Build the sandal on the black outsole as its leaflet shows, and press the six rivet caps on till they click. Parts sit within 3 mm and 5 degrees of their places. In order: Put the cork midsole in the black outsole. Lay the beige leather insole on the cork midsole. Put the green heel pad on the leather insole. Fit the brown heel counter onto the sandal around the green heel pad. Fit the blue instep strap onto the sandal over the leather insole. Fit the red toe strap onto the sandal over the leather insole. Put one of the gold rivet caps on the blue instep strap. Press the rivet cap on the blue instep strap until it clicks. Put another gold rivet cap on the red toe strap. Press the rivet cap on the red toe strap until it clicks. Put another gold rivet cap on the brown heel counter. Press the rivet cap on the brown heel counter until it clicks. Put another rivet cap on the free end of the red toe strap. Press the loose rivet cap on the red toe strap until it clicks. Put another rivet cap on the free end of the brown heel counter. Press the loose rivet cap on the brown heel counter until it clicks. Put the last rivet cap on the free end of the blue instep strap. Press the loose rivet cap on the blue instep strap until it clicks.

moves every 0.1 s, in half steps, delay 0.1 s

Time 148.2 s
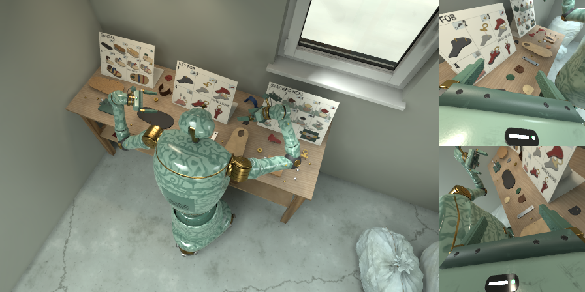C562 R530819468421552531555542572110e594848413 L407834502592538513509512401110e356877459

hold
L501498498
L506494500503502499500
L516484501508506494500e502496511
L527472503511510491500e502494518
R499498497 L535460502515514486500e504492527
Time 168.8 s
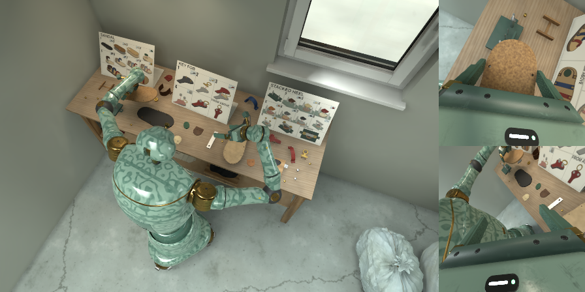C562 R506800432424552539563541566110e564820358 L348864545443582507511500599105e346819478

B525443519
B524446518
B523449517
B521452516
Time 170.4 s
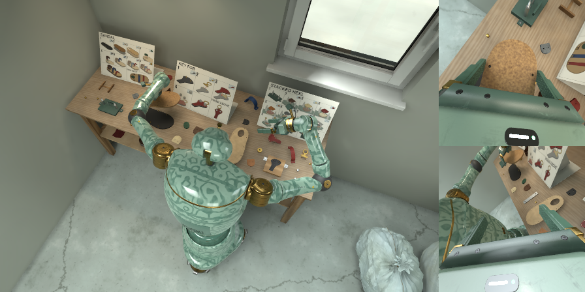C562 R551800438420552530555541573110e617820372 L381864532443582500500500600105e387819465

hold
hold
hold
L505520510500514500500
L513542524500526500500
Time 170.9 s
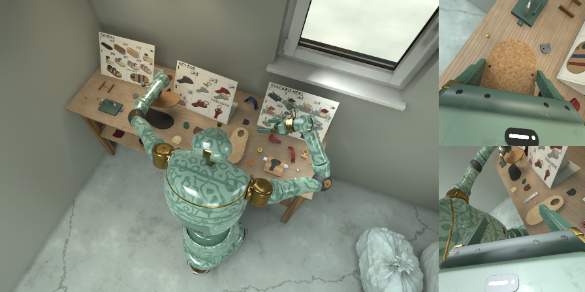C562 R551800438420552530555541573110e617820372 L381864532443582501500500600105e387820465

L516552529500532500500
L516550529501534498500
L516550527501534498500
L518552527501534498500
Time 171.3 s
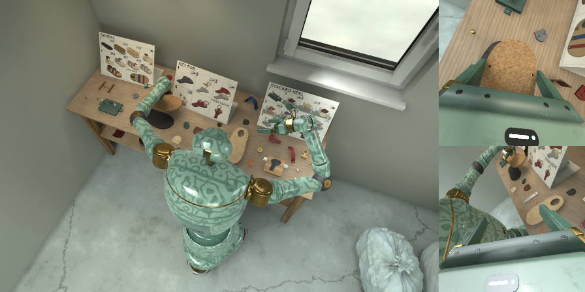C562 R552800438420552530555541573110e617820372 L384873538444582511520500598105e388823465

L517552529501534498500
L516548527500530500500
L509530516500520500500
hold
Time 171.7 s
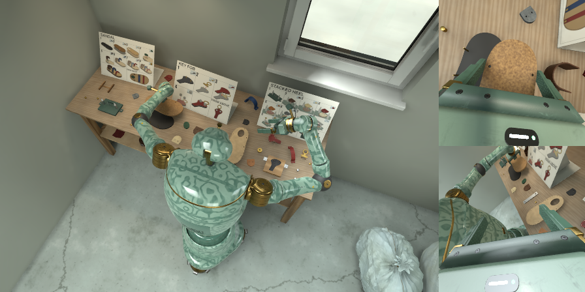C562 R551800438420552530555541573110e617820372 L387884544448582524542500591105e390828465

hold
L501498498
L498500495
L480500478
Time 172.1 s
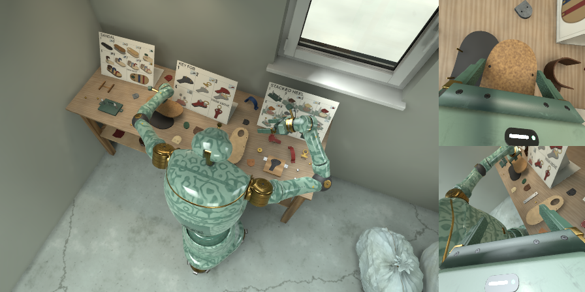C562 R551800438420552530555541573110e617820372 L388886545449582526546500589105e389828464

L459502460
L447502450499498497500
L445504450
L450504453
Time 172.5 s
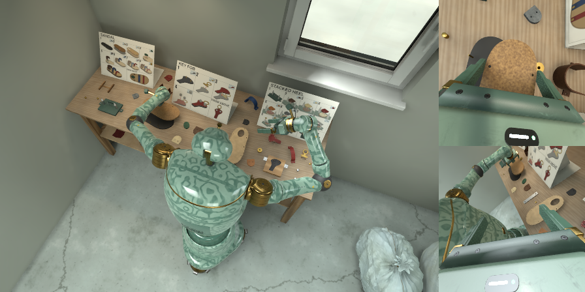C562 R551800438420552530555541573110e617820372 L381886538449582526546500589105e381826459

L457506458
L472510471
L487514487
L497514497
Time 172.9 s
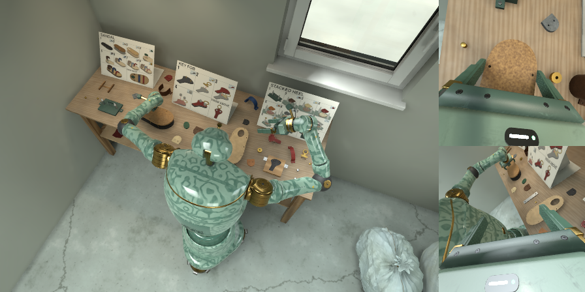C562 R551800438420552530555541573110e617820372 L372888529449582526545500589105e373823452

L500512500
L501510498
L501510498
L501512498
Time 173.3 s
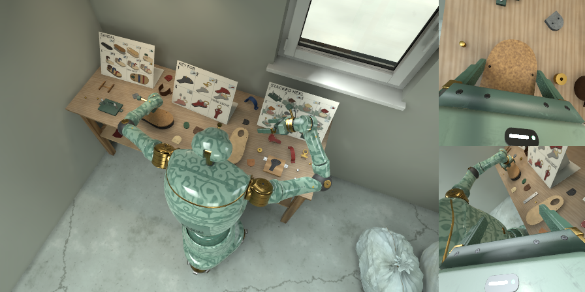C562 R551800438420552530555541573110e617820372 L372891529449582525545500589105e374824452

L500514500
L500516500
L501516498
L501510498
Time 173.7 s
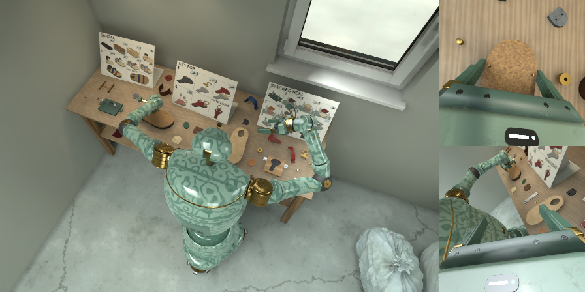C562 R551800438420552530555541573110e617820372 L372894530449582525545500589105e375826453

hold
hold
L501502498
L501500498498500499510
hold
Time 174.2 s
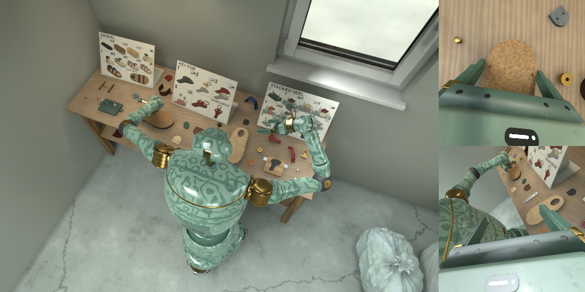C562 R552800438420552530555541573110e617820372 L372895530449582526545499589105e374826452

hold
hold
L503474497
L512452496500504500500
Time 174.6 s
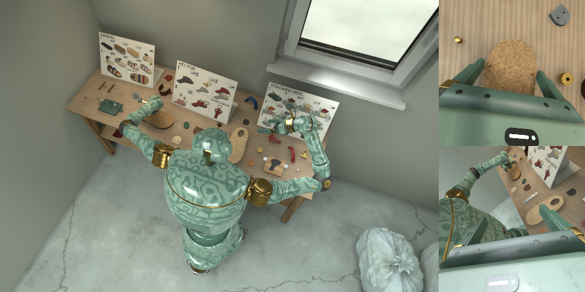C562 R551800438420552530555541573110e617820372 L373893529450583526545500589110e374825452

L541448486500512500500
L572458474500520500500
L591464468500526500500
L598466466500528500500
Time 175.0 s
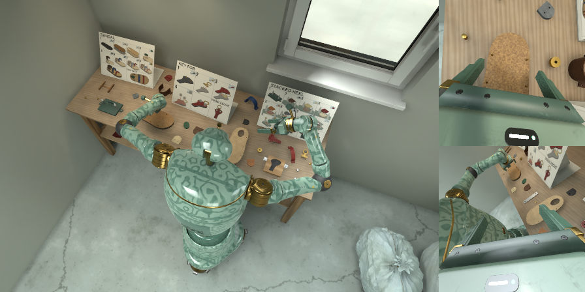C562 R552800438420552530555541573110e617820372 L386884525453582532556500583110e371821450

L600468467500528500500e502492505
L603470465500528500500e509496511
L603474465500528500500
L603480464498528499500
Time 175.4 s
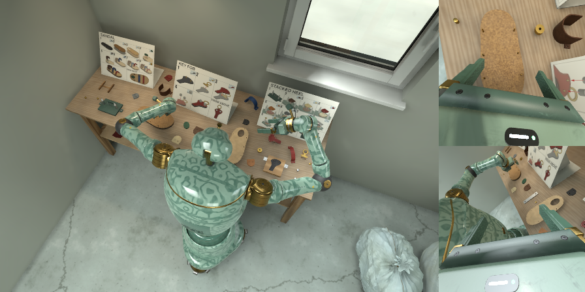C562 R552800438420552530555541573110e617820372 L407878518460582541572500570110e372821452

L605486464498528499500
L605490464501528498500
L606494462501530498500
L606496462500530500500
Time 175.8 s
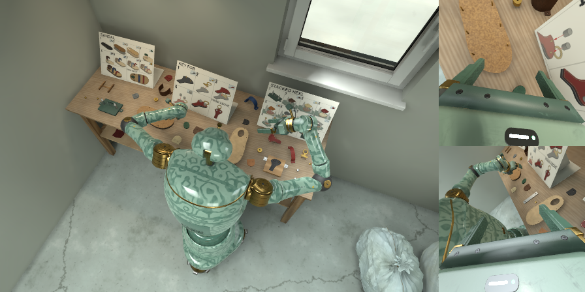C562 R552800438420552530555541573110e617820372 L426876511469582548583500555110e377824456

L606498462500528500500
L606498462500528500500
L607498460501530498500
L607498460501530498500
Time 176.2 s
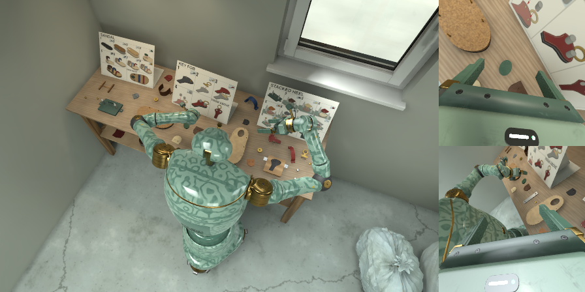C562 R552800438420552530555541573110e617820372 L451875503481582554594500534110e391831464

L607500460500530500500
L607500460498530499500
L607500460499528497500
L605502460501528498500
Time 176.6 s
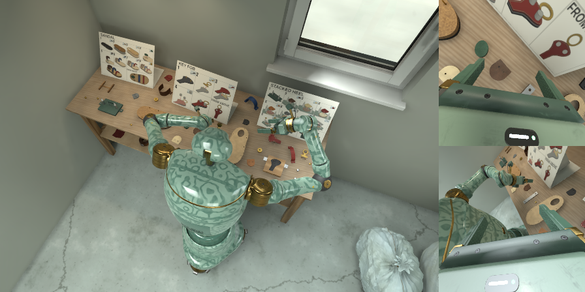C562 R552800438420552530555541573110e617820372 L471876496491582556599500516110e402835469

L605504460500530500500
L605506458500530500500
L605508458501530498500
L605510458501530498500
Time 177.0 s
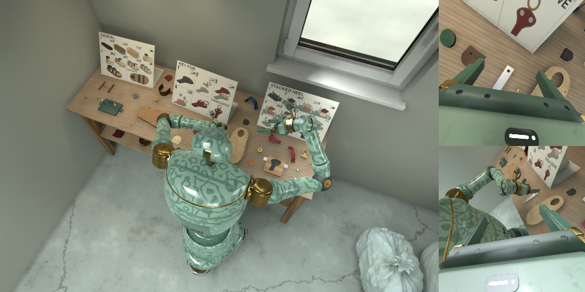C562 R552800438420552530555541573110e617820372 L493877488503582557600500495110e420839472

L605512460501530498500
L605514460499528497500
L603516457499528497500
L598514462501528498500
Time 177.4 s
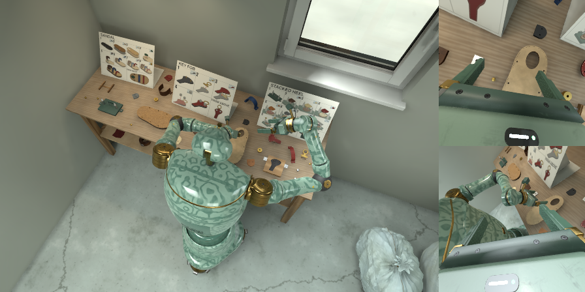C562 R552800438420552530555541573110e617820372 L518881478516582555596500472110e441844469

L562508475501518498500
L522502491
hold
hold
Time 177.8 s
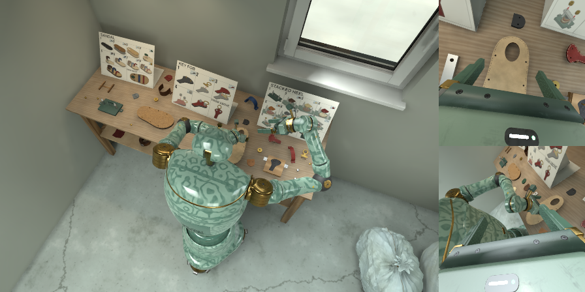C562 R551800438420552530555541573110e617820372 L526882475521582553593500464110e447844468

hold
hold
L506520519
L513540536
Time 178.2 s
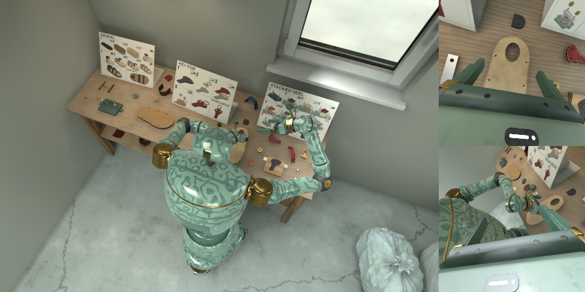C562 R552800438420552530555541573110e617820372 L527882476521582553593499464110e447844468

L514550539503500499500
L510544531
L507538517
L502532505
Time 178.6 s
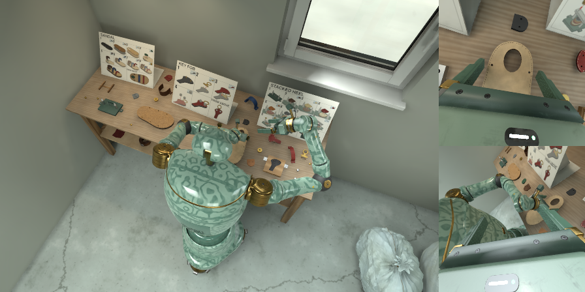C562 R552800438420552530555541573110e617820372 L529892483521581554593500464110e447847466

L500518500500500500500
L498506499
hold
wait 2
L500498500500500500460
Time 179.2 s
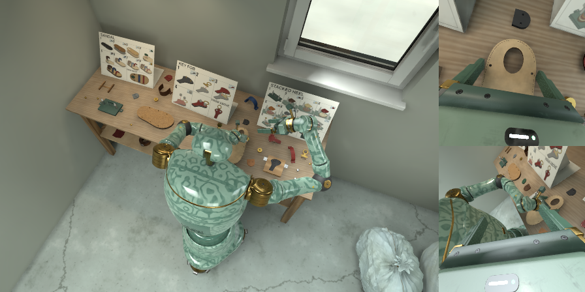C562 R552800438420552530555541573110e617820372 L529895484521581554593500464110e447848466

L500498500500500500460
L500498500500500500460
L501498498500500500490
L501498498500500500490
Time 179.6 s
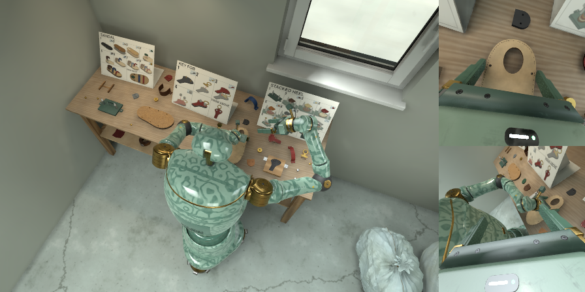C562 R552800438420552530555541573110e617820372 L529895484521581554593500464106e447848466

L498500499500500500490
L498500499
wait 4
L500488500
L497474501
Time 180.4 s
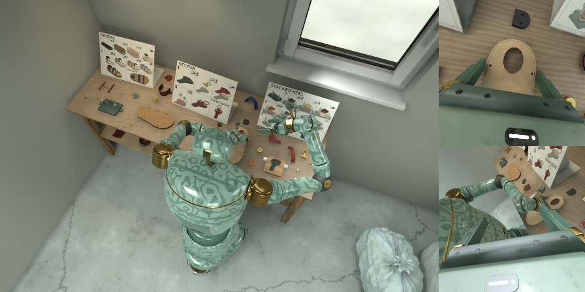C562 R552800438420552530555541573110e617820372 L529895484521581554593500464106e447848466

L490460505500496500500
L478456509500492500500
L447460524500484500500
L419470540500476500500
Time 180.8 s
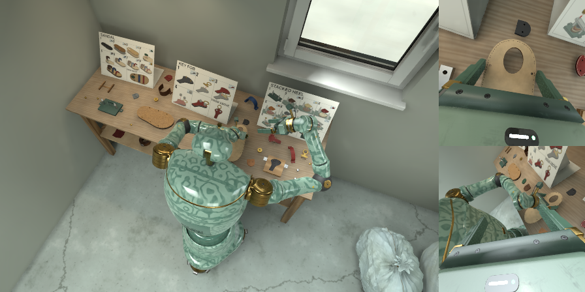C562 R552800438420552530555541573110e617820372 L524886486518581556595499470106e443845468

L401476548499472502500
L398478550499470502500
L399480548499468502500
L399482548499468502500
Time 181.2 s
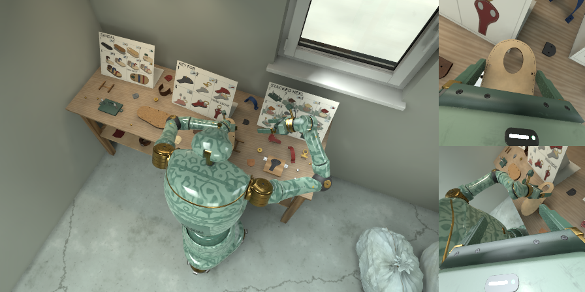C562 R552800438420552530555541573110e617820372 L503881496506581558600499490106e429842471

L396486549499468502500
L396490549499468502500
L397494547499468502500
L397496547500470500500
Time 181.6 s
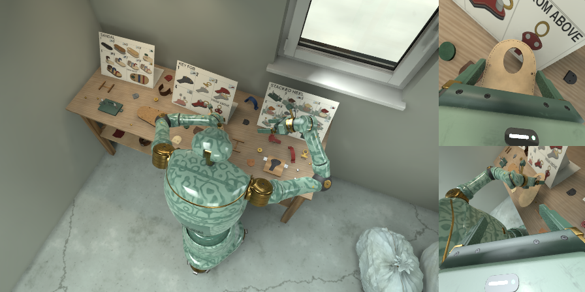C562 R552800438420552530555541573110e617820371 L482879506493582557599500513106e414838471

L397498547500470500500
L397500547499470502500
L398500545499468502500
L398500545500468500500
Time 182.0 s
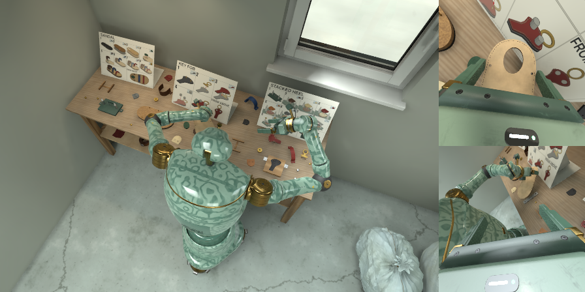C562 R552800438420552530555541573110e617820371 L463879514482582555595500531106e404835469

L398498545500470500500
L400500546499470502500
L400500546499470502500
L400500544500470500500
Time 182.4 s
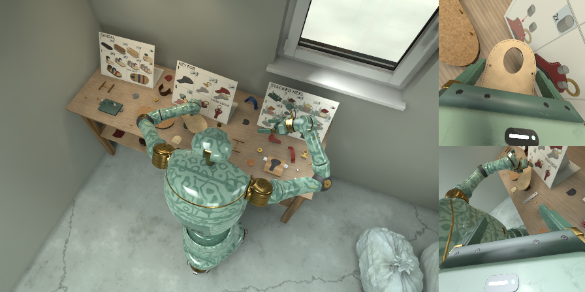C562 R551800438420552530555541573110e617820372 L442879524470582549585500552106e395832466

L398502543500470500500
L399506542500470500500
L401510542500470500500
L403512543500470500500
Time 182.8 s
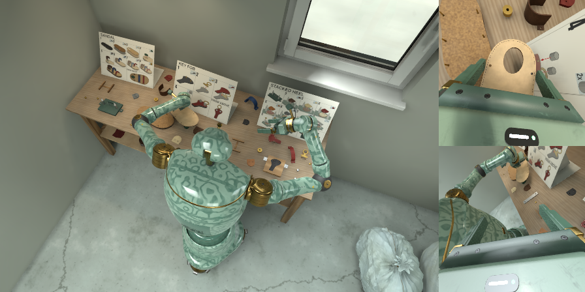C562 R551800438420552530555541573110e617820372 L420880533460582541572500570106e389829463

L403514543500470500500
L401516542499470502500
L403516543499470502500
L410514539500472500500
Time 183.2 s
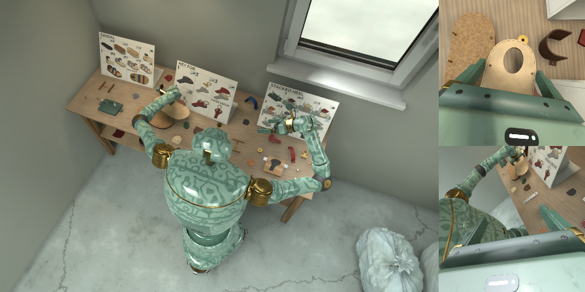C562 R551800438420552530555541573110e617820372 L399884542452582530554501584106e389829464

L444508523502484501500
hold
L500498500
L502498501500500500500
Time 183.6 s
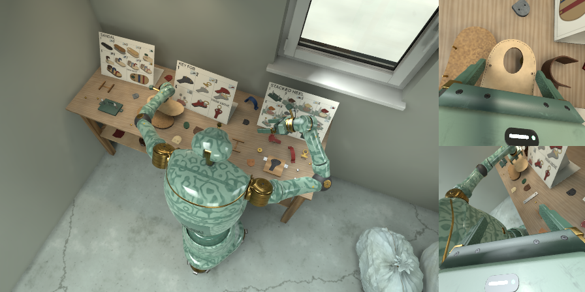C562 R552800438420552530555541573110e617820372 L390885546449582526546500589106e392830465

hold
hold
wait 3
L502498501
hold
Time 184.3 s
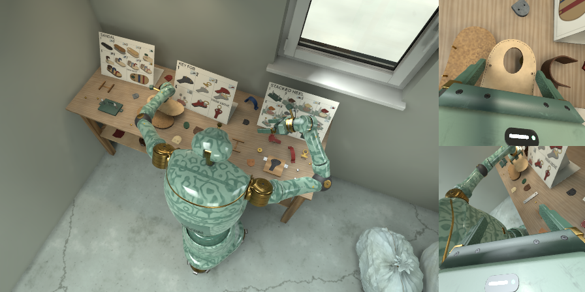C562 R551800438420552530555541573110e617820372 L390886547449582526546500589106e393830466

hold
L501498498
hold
L488498485
L466500465499500497500
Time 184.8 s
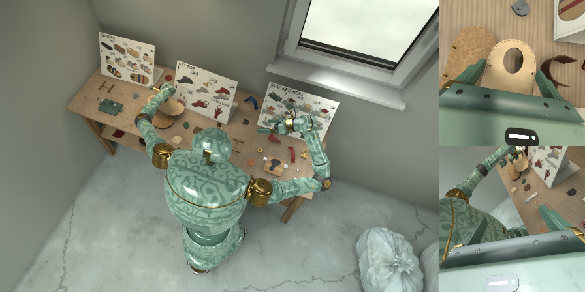C562 R552800438420552530555541573110e617820372 L390885547449582526546500589106e393830466

L447502450
L443504444e434476458
L445506443
L449506446
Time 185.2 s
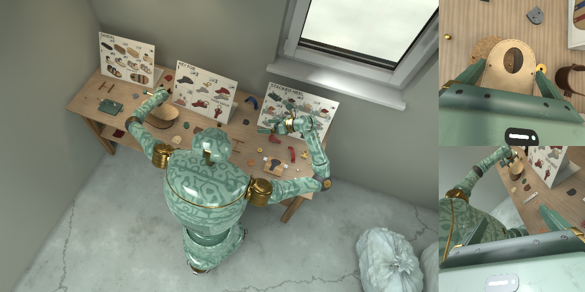C562 R551800438420552530555541573110e617820372 L378887535450582526546500589106e378826456

L459508459
L477512475
L491516490
L497514497
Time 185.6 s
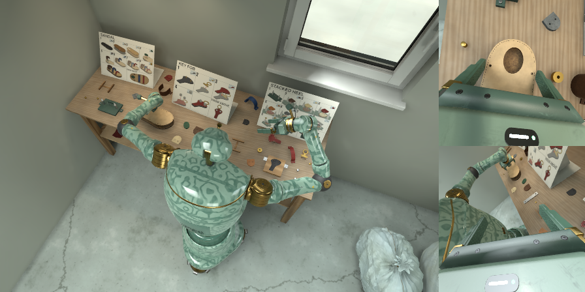C562 R551800438420552530555541573110e617820372 L373889529450583526546500589106e373824452

L500510500
L501508498
L501508498
L500508500
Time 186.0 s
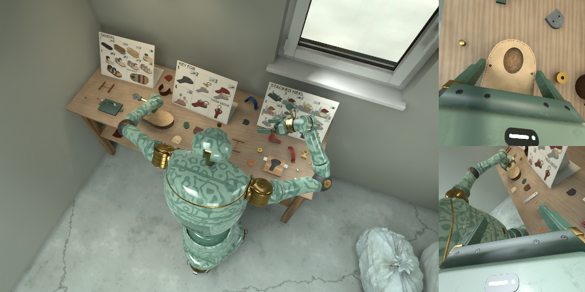C562 R551800438420552530555541573110e617820372 L373891529450583525546500589106e374824452

L500504500
L501500498501498498500
hold
L500500500
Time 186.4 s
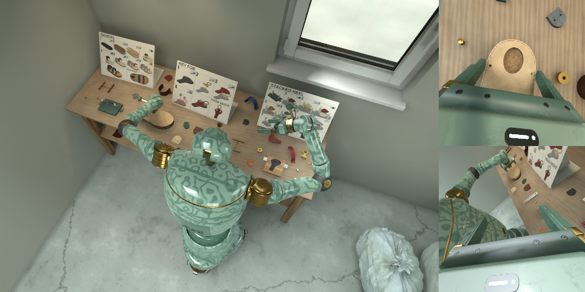C562 R551800438420552530555541573110e617820372 L373892529450583526546500589106e374825452

hold
hold
L500500500500500500510
hold
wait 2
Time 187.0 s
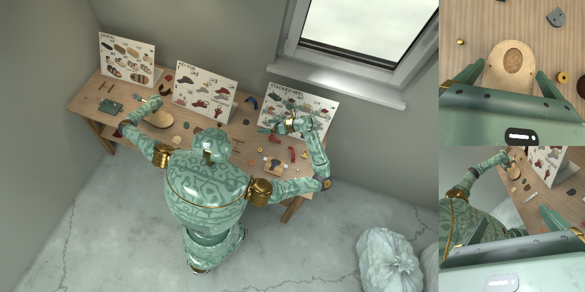C562 R552800438420552530555541573110e617820372 L373892529450583526546500589110e374825452

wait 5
L498500499
hold
hold
hold
L501476498
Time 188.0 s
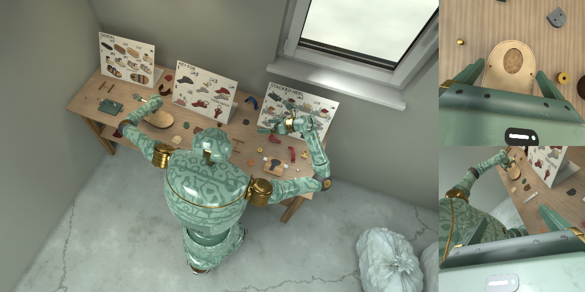C562 R551800438420552530555541573110e617820372 L372892529450583526546500589110e374825452

L508454496501502503500
L532450486502512505500
L558458473504524506494
L573466466506530508500
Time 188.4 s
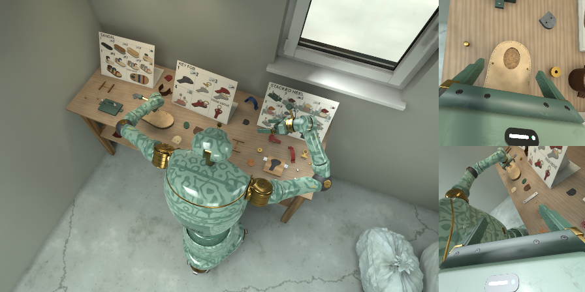C562 R551800438420552530555541573110e617820372 L379884527450581532553500585104e371821450

L580470464508532509480
L584478463508534509500
L585486462508534509479
L585494462510534508500
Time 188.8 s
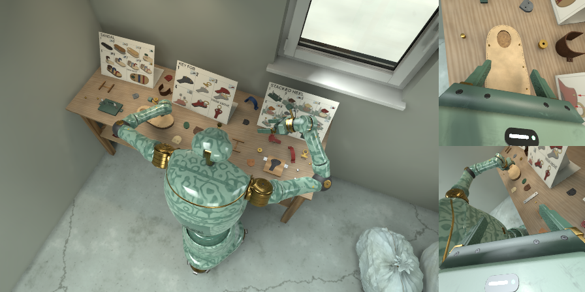C562 R552800438420552530555541573110e617820372 L396879519454575547572500570063e369820447

L585496462511534506493
L585496462511534506500
L585498462509532505500
L587500462511532506500
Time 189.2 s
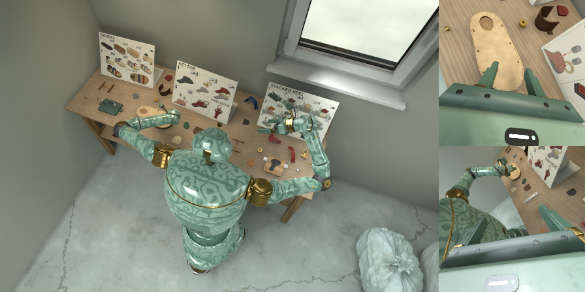C562 R551800438420552530555541573110e617820372 L414878511464569563586499550056e370823448

L587504462511534504500e522524516
L586510460511534504500
L586514460511534504500
L588522458512534502500
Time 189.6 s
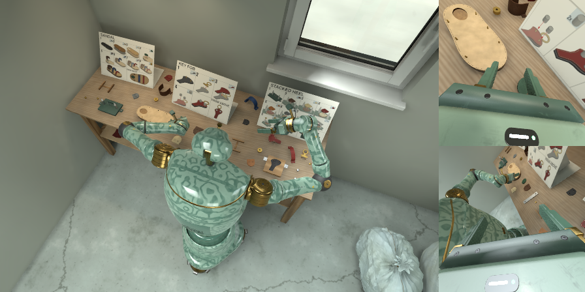C562 R551800438420552530555541573110e617820372 L430880504476563574595500531056e374828451

L583522463512530502500
L553514476506520500500
hold
L501500498
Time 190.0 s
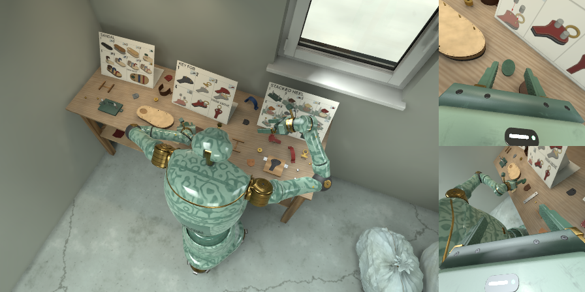C562 R552800438420552530555541573110e617820372 L444883498490558581599500513056e380837453

L498500499
hold
hold
L492522516
L490544530502500501500
